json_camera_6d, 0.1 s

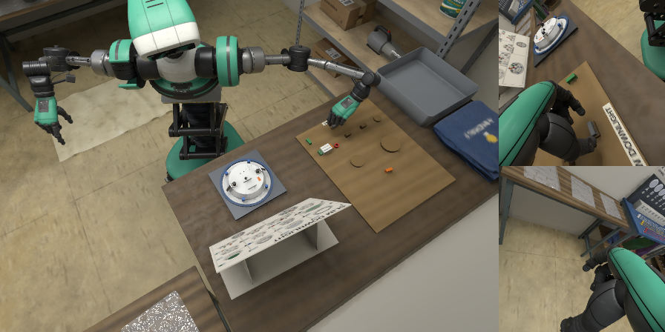R -663 -126 1085, 3 50 87, 2 87 -50, 55, tips 15 -1 125, 15 94 125, 6 43 74, -10 40 66, -22 39 60. L 366 -190 1274, 3 50 86, 86 -45 23, 21, tips 15 -22 125, 15 -72 126, 7 -43 74, -10 -40 66, -22 -39 60. Base. Camera 1870, -3 -50 -87
{"right": {"position": [-0.663, -0.126, 1.085], "rotation": [0.999, -0.030, -0.018, 0.017, 0.865, -0.501], "gripper": 0.055, "thumb": [0.015, -0.001, 0.125], "index": [0.015, 0.094, 0.125], "middle": [0.006, 0.043, 0.074], "ring": [-0.010, 0.040, 0.066], "little": [-0.022, 0.039, 0.060]}, "left": {"position": [0.366, -0.190, 1.274], "rotation": [-0.506, -0.735, 0.450, 0.862, -0.453, 0.230], "gripper": 0.021, "thumb": [0.015, -0.022, 0.125], "index": [0.015, -0.072, 0.126], "middle": [0.007, -0.043, 0.074], "ring": [-0.010, -0.040, 0.066], "little": [-0.022, -0.039, 0.060]}, "base": [0.000, 0.000, 0.000]}

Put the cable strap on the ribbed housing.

{"right": {"position": [-0.663, -0.126, 1.085], "rotation": [0.999, -0.030, -0.018, 0.017, 0.865, -0.501], "gripper": 0.054, "thumb": [0.015, -0.001, 0.125], "index": [0.015, 0.094, 0.126], "middle": [0.006, 0.043, 0.075], "ring": [-0.010, 0.040, 0.067], "little": [-0.021, 0.039, 0.060]}, "left": {"position": [0.366, -0.184, 1.281], "rotation": [-0.507, -0.735, 0.450, 0.861, -0.453, 0.230], "gripper": 0.021, "thumb": [0.015, -0.022, 0.125], "index": [0.015, -0.072, 0.126], "middle": [0.007, -0.043, 0.074], "ring": [-0.010, -0.040, 0.066], "little": [-0.021, -0.040, 0.059]}, "base": [0.000, 0.000, 0.000]}
